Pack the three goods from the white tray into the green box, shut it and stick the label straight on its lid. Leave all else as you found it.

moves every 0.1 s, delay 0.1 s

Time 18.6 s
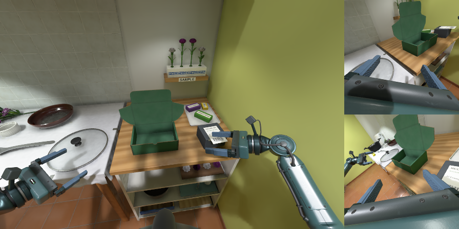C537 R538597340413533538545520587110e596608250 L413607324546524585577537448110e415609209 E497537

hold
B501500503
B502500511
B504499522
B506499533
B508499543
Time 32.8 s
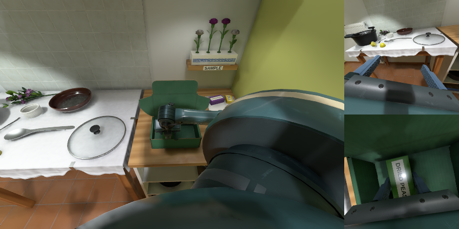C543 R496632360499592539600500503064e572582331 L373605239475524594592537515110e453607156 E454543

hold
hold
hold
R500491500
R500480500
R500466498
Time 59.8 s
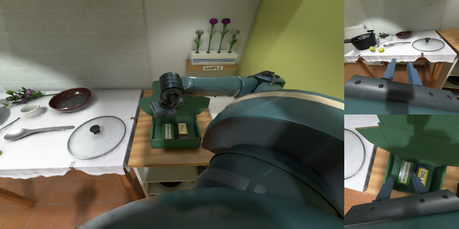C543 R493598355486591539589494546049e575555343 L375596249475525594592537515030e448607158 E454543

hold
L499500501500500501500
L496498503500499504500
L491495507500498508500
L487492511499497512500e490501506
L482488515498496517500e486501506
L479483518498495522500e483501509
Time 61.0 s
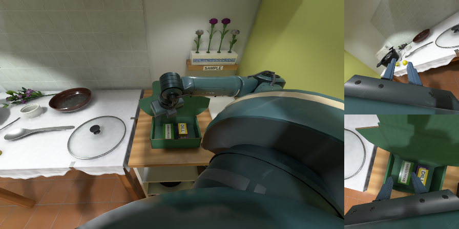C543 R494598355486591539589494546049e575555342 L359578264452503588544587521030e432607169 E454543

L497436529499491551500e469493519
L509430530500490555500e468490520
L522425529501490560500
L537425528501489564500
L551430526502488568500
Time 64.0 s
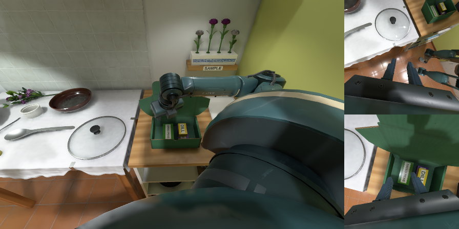C543 R494598355486591539589494546049e575555343 L385565283527587542585500447030e381541189 E454543

B500500499
B501502494
B502505485
B503508474
L500500500 B504511464
B506514455
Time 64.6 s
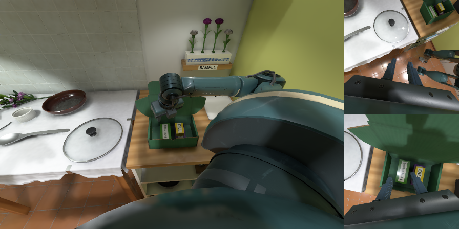C543 R493598355486591539589494546049e575555343 L385565283527587542585499447030e381541189 E454543

B507517446
B508519439
B509520432
B510522427
B511523422
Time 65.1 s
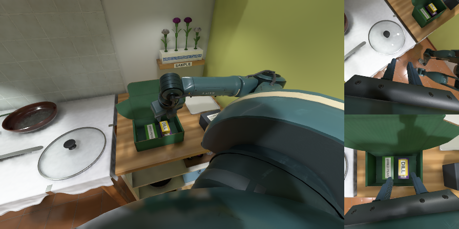C543 R493598355486591539589494546049e575555342 L385565283527587542585499447030e381541189 E454543

B511524419
B511525417
B512525416
B512525417
B511524419
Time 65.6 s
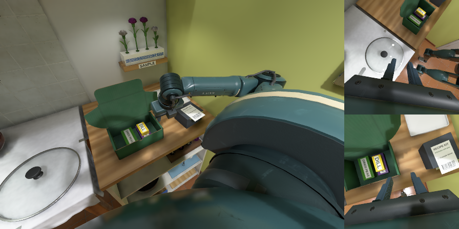C543 R494598355486591539589494546049e576555343 L385565283527587542585499447030e381541189 E454543

B510524422
B510522426
B510521431
B509519437
B507517445
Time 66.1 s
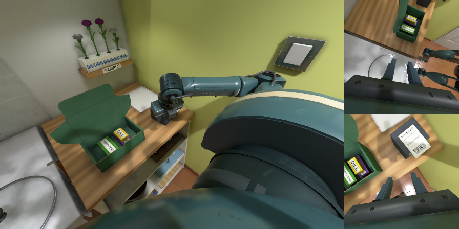C543 R494598355486591539589494546049e576555342 L386565283527587542585499447030e381541189 E454543

B506514453
B504511462
B503508472
B502505483
B501503492
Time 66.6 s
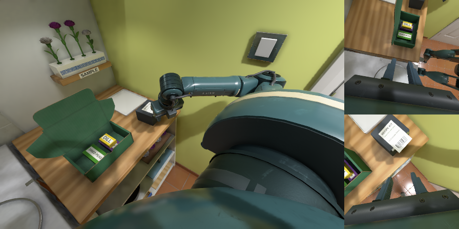C543 R494598355486591539589494546049e576555343 L385565283527587542585499447030e381541189 E454543

hold
hold
hold
hold
E501500
E516499
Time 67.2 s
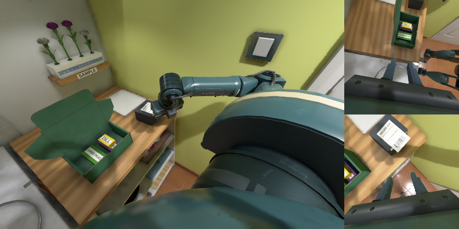C543 R494598355486591539589494546049e576555342 L386565283527587542585499447030e381541189 E454543

E545498
E580497
E607497
E617497
E607497
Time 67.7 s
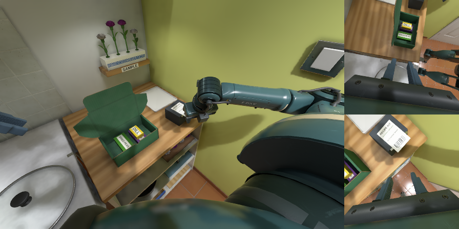C542 R541598349502591541599494508049e612555306 L414566323541587529558499419030e374541238 E476542

E579497
hold
hold
hold
hold
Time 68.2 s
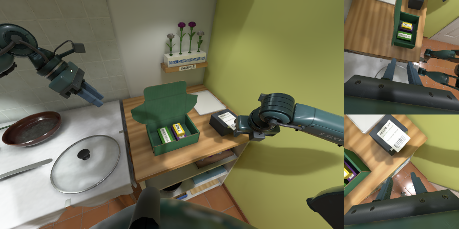C542 R571599334513591539598494481049e628555273 L442566343547587517534499406030e380541272 E492542

hold
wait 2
R496499506499494499481 L504506506
R492497512499488499500 L509513512
R489496516498484499500 L515524521
R489495517498483499500 L519530527500499500500
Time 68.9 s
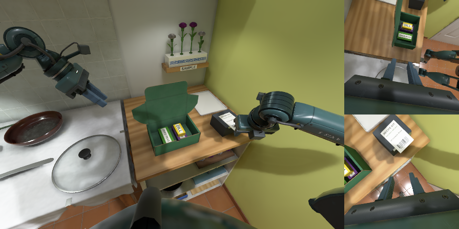C542 R569598337510591539599493492032e627557276 L444569347547587516534499406030e383543277 E492542

R487495518497482498500 L521533530
R487495519498481498500 L520531530501499500500
R487495519498481499500 L516525523
R487495518498481499500 L511517515
R487495517498481498500 L505508507
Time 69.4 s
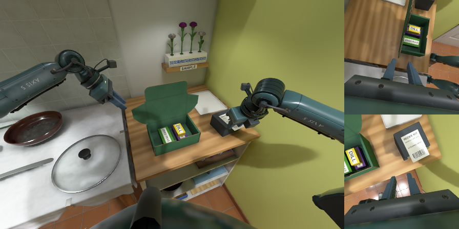C542 R563595346500593537596490525030e622560283 L454584360547587517535500406030e393548286 E492542

R487495518498481498500
R487495518497482499500
R487494519497482499500
R486494519498481498500
R486495518498481498500
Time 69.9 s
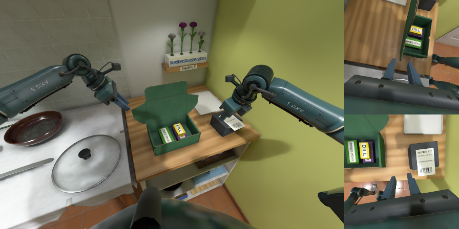C542 R556592356492595530582489556030e614561293 L455586361547587517535500406030e393549287 E492542

R487495518498481498500
R487495518498482499500
R487495518498482499500
R487495518498481498500
R487494518498481498500
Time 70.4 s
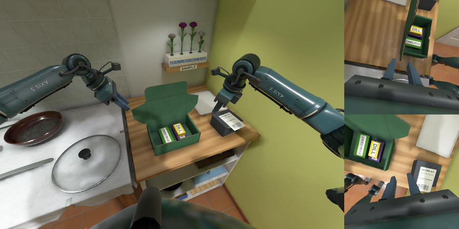C542 R549590365486596523558490581030e605560302 L455586362547587517535500406030e393549287 E492542

R487494518498481499500
R487495518498482499500
R487496518498482498500
R488496518498481498500
R488495517498481498500
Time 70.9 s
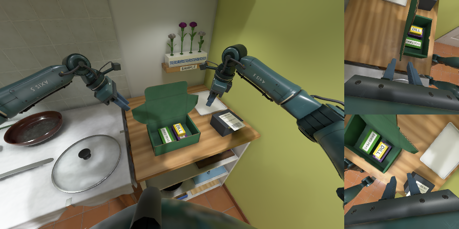C542 R542587375483598513527492596030e593556311 L455586361547587517535500406030e393549287 E492542

R488495517498481499500
R488496517498482499500
R489497518498482498500
R489497517499481498500
R490497517499481498500
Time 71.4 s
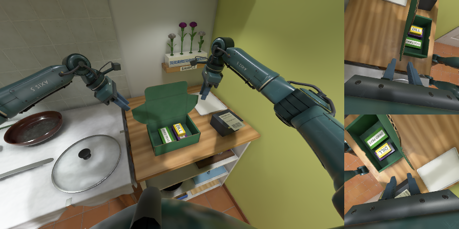C542 R536585384484599503494496600030e578549319 L455586361547587517535500406030e393549287 E492542

R491497516498482499500
R491497514498484499500
R493498511499487499500
R497499506500492499500
hold
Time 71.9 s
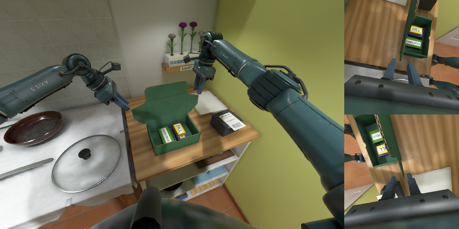C542 R532583391486599495466500594030e560540322 L455586361547587517535500406030e393549287 E492542

hold
R500501501
hold
hold
R501506501 L502506503
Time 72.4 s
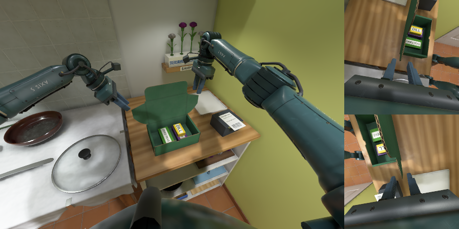C542 R532584391487599495465500594030e559540322 L455586361547587517535500406030e393549287 E492542

R501514502 L504513505
R499523501 L508520505
R497526500 L510522505
R498523499 L510519504
R498517499 L508514503
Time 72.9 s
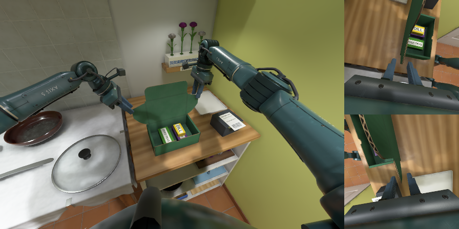C542 R531593391487599495465500594030e559545322 L458594364547587517535500406030e397552289 E492542

R499509500 L504508501
hold
R500500500
R500500500500500500470 L500499500500500500470
hold
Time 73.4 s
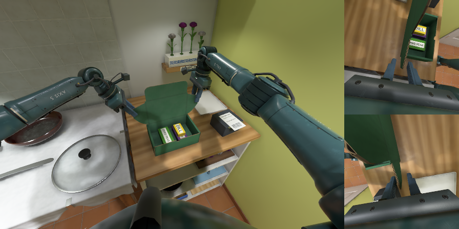C542 R531596391487599495465500594030e559546322 L459597364547587517535500406030e397553289 E492542

hold
hold
hold
hold
hold
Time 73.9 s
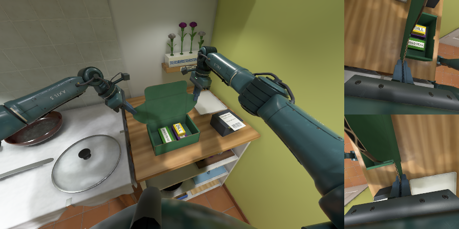C542 R531596391487599495465500594002e558546322 L459597364547587517535500406001e398553289 E492542

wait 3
R500500498500504500500 L501500498500496500500
R501500496500508500500 L502500496501491500500
R502500494501512500500 L503500494501487500500
R502500493501515500500 L504501493501485500500
R502500492501518500500 L505501492502483500500
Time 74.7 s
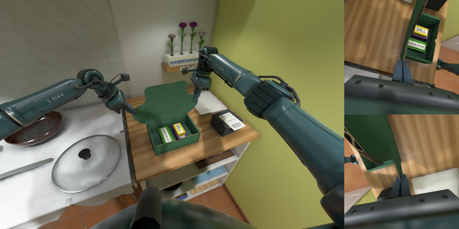C542 R531596390486599498477499597002e567550321 L460597363543587525547501412001e394553286 E492542

R501500491501519500500 L505501492502482500500
R501500491500519500500 L506501492502481500500
R501500491500519500500 L506502493502481499500
R500501491501519501500 L507502493502481499500
R500501491501520501500 L507502493502481499500e501499501
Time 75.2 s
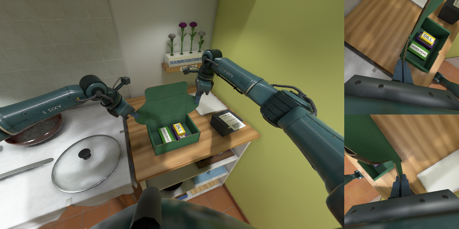C542 R532596385485599506510496599002e579555317 L463597359532586541574505433002e391553284 E492542

R500502491500519501500 L508503493503482500500e503499503
R499502491501519501500 L508503494504482499500
R499502491501519501500e510510494 L508504494504482499500
R499502491500519501500e507511494 L509504494504481499500
R498502491500519501500 L509504495504481499500
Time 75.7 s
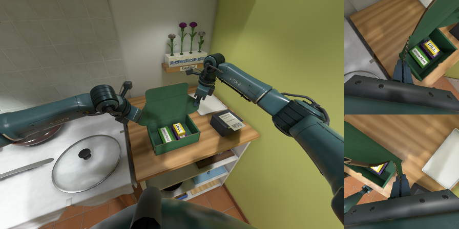C542 R531597381483597515543493590002e586561314 L467597355516583554592508461002e395554287 E492542

R498503491500520502500 L509505495505482499500
R498503491500519502500 L508505496506482499500
R498504491500519502500 L509506496506482498500
R498504491501519503500 L509507496506482498500
R498505491501519503500 L509507496507482498500
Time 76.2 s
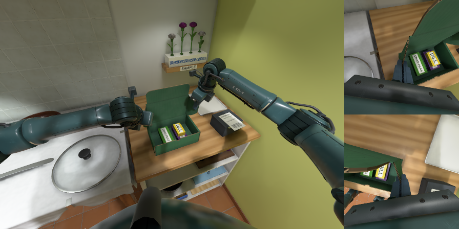C542 R529598376484596525570493571002e590565310 L472598353498576564600508494002e404559292 E492542

R498505492501518504500 L509507497507482498500
R497505493500518504500 L508508497506483497500e523504511
R498506492501518505500 L508509497507483497500e522497512
R498507492502517505500 L508510497509484498500e523498511
R499509492503515506500 L507512496510485498500e524501509
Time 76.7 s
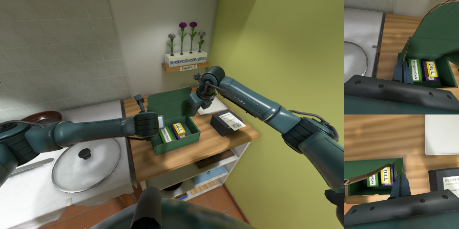C542 R527600372485592536589497545002e593570306 L477600351479566572597503525002e416561298 E492542

R500510492504514506500 L506513496511488499500e523500508
R502512492506510505500 L505516495513492501500e519499507
R504514493508505504500 L503517494513496502500e519492508
R505513494508500503500 L501517494511500503500e519484509
R506512496507498501500 L499515495508502504500e517482508
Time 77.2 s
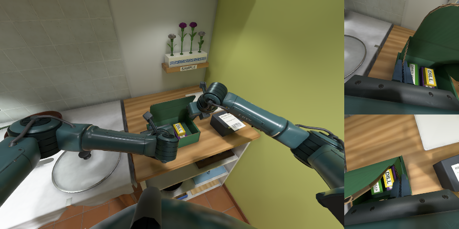C542 R527605367481583552595502532002e600576298 L480605348466546582592498539002e428557303 E492542

R505510497505498500500 L498514496506502504500e515486506
R504509498503499500500 L498512497504502503500e513490504
L498510499501501501500e506495502
hold
hold
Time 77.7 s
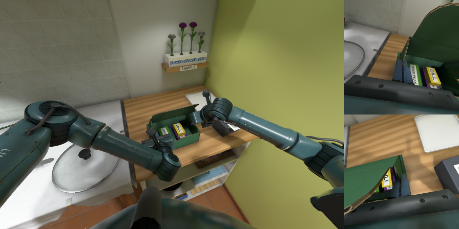C542 R528608366477578559594501535002e604577295 L480608347466533588593500535002e434552305 E492542

hold
R503502501498501499514
hold
hold
L498505501
hold
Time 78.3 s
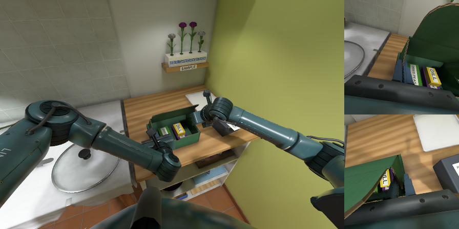C542 R529608366478578558594500534016e604577295 L480608347466533588593500536002e434552305 E492542

R499501501
R500497498 L498505501
R502489492
R509481488500498499500
R518477486501494497500
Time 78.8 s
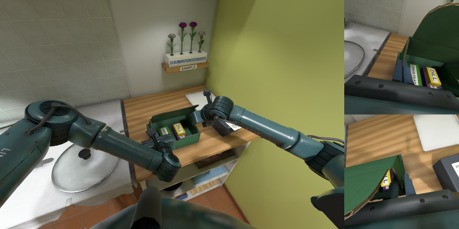C542 R529605364478579558594500535016e606575294 L480608346467533588593500535002e434552305 E492542

R524479490501489496500
R529484499502485494500
R522487504502483493500
R511485509502482492500
R500481511502482492500
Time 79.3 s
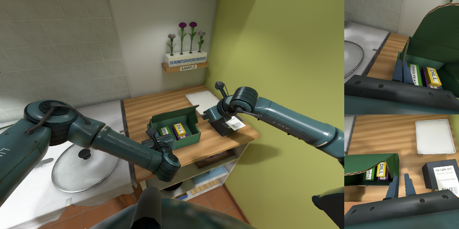C542 R541596361473579555583490555016e616566289 L480608347467533589594500535002e434552305 E492542

R493479513502482492500
R488478514502482492500
R487477514502482492500
R486477513502482493500
R486477513502482493500
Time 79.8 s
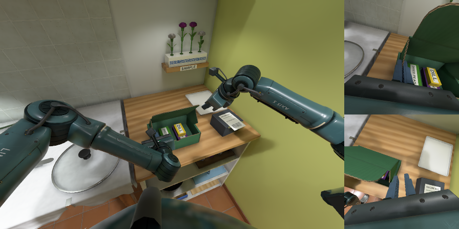C542 R536584368468582548558477578016e610561298 L480608347467533589594499535002e434552305 E492542

R485479511502482492500
R484481509502482492500
R482485505502483493540
R480488502502483493540
R478492498502482492539
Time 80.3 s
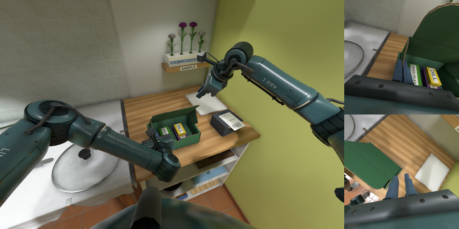C542 R528575372466585540527468591026e600556307 L480608347467533589594499535002e434552305 E492542

R476495494503482492500
R474498491503482493500
R473500489502482493500
R472500489502482492500
R472500489502483492500
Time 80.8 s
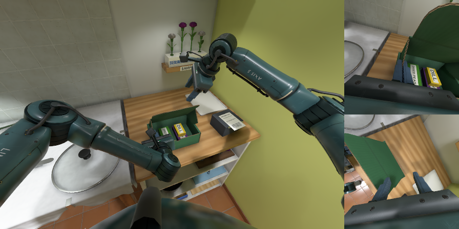C542 R515573368466588532492463592060e591553313 L480608347467533589594499535002e434552305 E492542

R473502487502484493500
R476506483501487494500
R482510480501491496500
R490514479
R498520480500499500500
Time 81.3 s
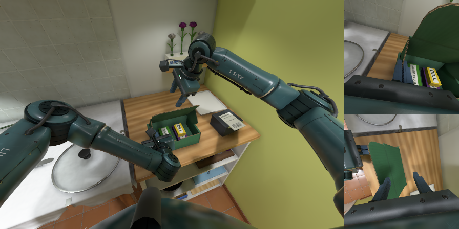C542 R503575359469591528467462586060e585554316 L480608347467533589594499535002e434552305 E492542

R503523483
R503527488
R502531494
R500530499
R499527503
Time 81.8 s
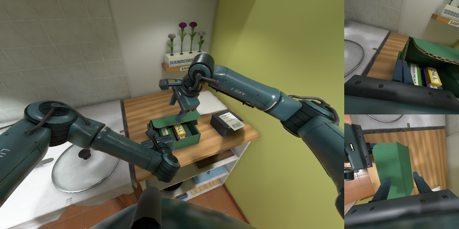C542 R504587353469591527466462586060e589560313 L480609346468534588594499535002e434552305 E492542

R499520504
hold
hold
hold
L498501501499499500511
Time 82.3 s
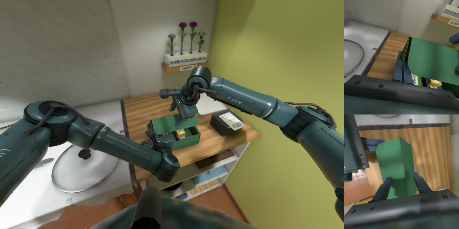C542 R504592354468591527466462586060e589562312 L480609346468534588594499535002e434552305 E492542

hold
R500503501
hold
L500500499
L503498493e507493502
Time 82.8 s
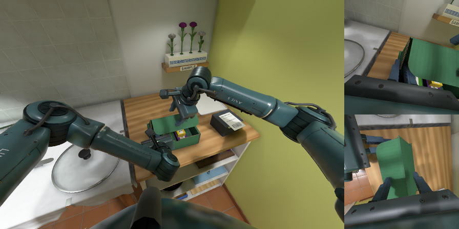C542 R504593353469591527466463586061e589562312 L480609346467535588594499535013e433552305 E492542

L504495486499500500500e511487503
L502492482498501499500e507482503
L494492483497502498500e494484501
L480494489494504496500
L469496497490506494500
